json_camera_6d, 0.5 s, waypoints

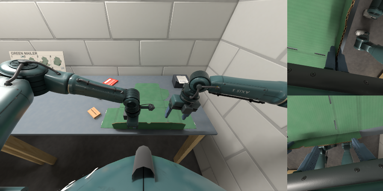R 157 102 473, -18 73 66, 98 13 12, 80. L -48 161 515, -1 72 69, -1 69 -72, 3. Base. Head 0 42. Camera 508, 0 -74 -67
{"right": {"position": [0.157, 0.102, 0.473], "rotation": [0.004, -0.675, 0.738, 0.984, 0.133, 0.116], "gripper": 0.080}, "left": {"position": [-0.048, 0.161, 0.515], "rotation": [1.000, 0.012, 0.003, -0.007, 0.692, -0.722], "gripper": 0.003}, "base": [0.000, 0.000, 0.000], "head": [-0.001, 0.735]}

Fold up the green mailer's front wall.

{"right": {"position": [0.201, 0.138, 0.455], "rotation": [0.003, -0.667, 0.745, 0.966, 0.193, 0.169], "gripper": 0.080}, "left": {"position": [-0.048, 0.165, 0.518], "rotation": [1.000, 0.004, 0.002, -0.001, 0.678, -0.735], "gripper": 0.000}, "base": [0.000, 0.000, 0.000], "head": [-0.001, 0.734]}
